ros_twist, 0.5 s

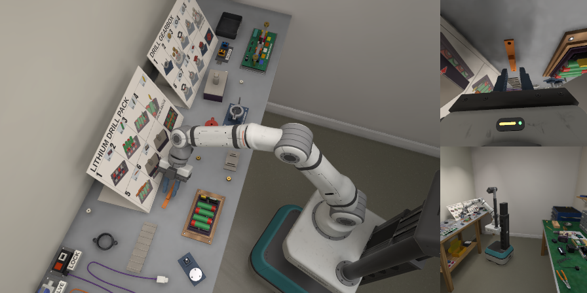R 609 323 37, -14 60 -79, -97 -23 0, 26. Camera 248 608 1187, 25 -42 -88, -81 -58 5

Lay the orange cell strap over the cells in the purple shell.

twist: {linear: {x: 0.001, y: 0.002, z: -0.026}, angular: {x: 0.00, y: 0.00, z: 0.00}}
gripper: {position: 0.026}
